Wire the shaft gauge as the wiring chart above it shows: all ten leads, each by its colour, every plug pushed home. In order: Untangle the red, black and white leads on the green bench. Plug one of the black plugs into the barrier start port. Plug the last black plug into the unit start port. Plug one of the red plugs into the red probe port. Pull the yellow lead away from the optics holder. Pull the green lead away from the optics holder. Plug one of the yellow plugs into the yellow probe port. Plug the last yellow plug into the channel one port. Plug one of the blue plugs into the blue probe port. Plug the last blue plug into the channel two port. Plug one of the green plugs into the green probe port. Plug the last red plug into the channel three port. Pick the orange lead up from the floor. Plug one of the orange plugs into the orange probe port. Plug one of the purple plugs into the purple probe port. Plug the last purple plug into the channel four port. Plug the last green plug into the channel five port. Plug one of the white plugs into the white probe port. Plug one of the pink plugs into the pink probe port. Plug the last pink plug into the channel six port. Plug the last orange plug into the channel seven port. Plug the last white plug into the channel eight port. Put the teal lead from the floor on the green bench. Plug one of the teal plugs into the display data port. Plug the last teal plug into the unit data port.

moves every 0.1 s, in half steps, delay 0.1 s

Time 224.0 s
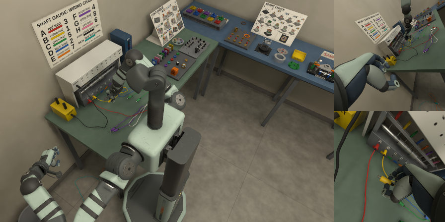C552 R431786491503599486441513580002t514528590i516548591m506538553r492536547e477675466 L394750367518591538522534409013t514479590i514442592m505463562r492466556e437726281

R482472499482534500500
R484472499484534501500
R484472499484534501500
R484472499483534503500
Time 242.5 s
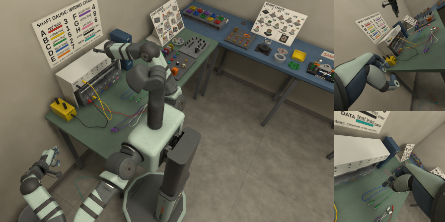C552 R438722515483599503520501598000t508544601i516532601m505538556r492535549e496652451 L394750367518591538522534409013t514479590i514442592m505463562r492466556e437726281

Rm500500498r500501498
R506510499t506508497i501496498r500500499
R508532500500502500500t506498500i499505501m500499502r500499503
R513560498500504500500t505487503i497516504m500500503r500500505
R515586499500506500500t505483503i497520504m500499506r500498507
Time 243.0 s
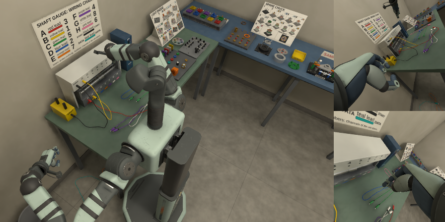C552 R439728515483599503521500598000t507543601i516533600m505538557r492535550e495653453 L394750367518591538522534409013t514479590i514442592m505463562r492466556e437726281

R517600497500506500500
R519606496500506500500m500499504r500499503
R519606496500506502500
R519606496500506502500
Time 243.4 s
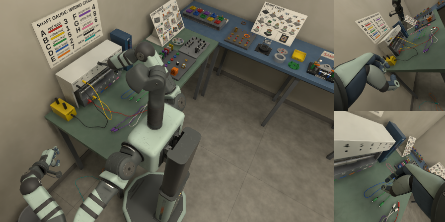C552 R441747514484599504525500597004t512527604i513551605m505537562r492534555e491657457 L394750367518591538522534409013t514479590i514442592m505463562r492466556e437726281

R519606496500506500500
R519606498500506500500
R519606498502506500500
R519606498500506500500
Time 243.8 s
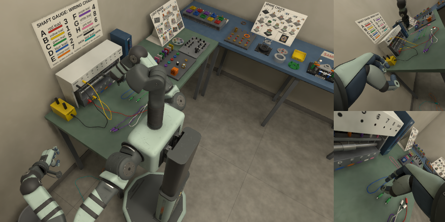C552 R445772514483598505530500595005t512527604i513552605m505537563r492534555e480671465 L394750367518591538522534409013t514479590i514442592m505463562r492466556e437726281

R517604497500506500500
R513596498
R508582500
R504560501500502502500
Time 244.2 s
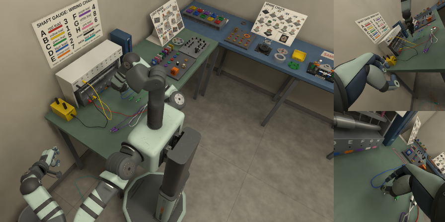C552 R447792513484599505533500595005t512526604i513552605m505537563r492534555e472685469 L394750367518591538522534409013t514479590i514442592m505463562r492466556e437727281

R500536500
hold
hold
R504498501
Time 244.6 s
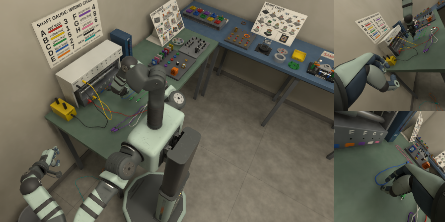C552 R446797513483598505534501594005t512526604i513552605m505537563r492534555e470689470 L394750367518591538522534409013t514479590i514442592m505463562r492466556e437727281

hold
R503506505
R500516512
R499526516
R501534516
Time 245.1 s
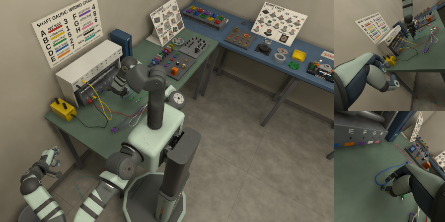C552 R446798514483598505534501594005t512526604i513552605m505537563r492534555e470691471 L394750367518591538522534409013t514479590i514442592m505463562r492466556e437727281

R502534513
R503530507
R502524502
R502518500
